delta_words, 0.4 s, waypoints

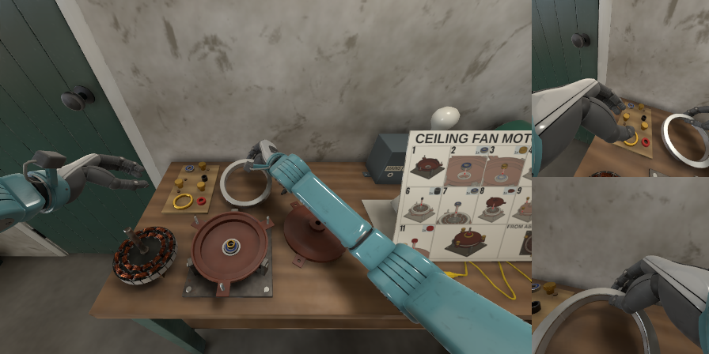R -46 404 507, -55 74 38, 16 -35 92, 7, tips 16 35 124, 24 56 125, 3 57 125. L -280 305 328, 63 64 44, 57 0 -82, 36, tips 15 -21 124, 21 -72 125, 4 -72 125. Base. Head 0 43. Camera 476, 0 68 73, 100 0 0

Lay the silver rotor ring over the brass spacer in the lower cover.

R left 2 up 38 near 8 tipaway 17 tipright 3 close 7t503532485i495479490m501491496 L right 0 close 1t500500500i500500500m500500500 E500500
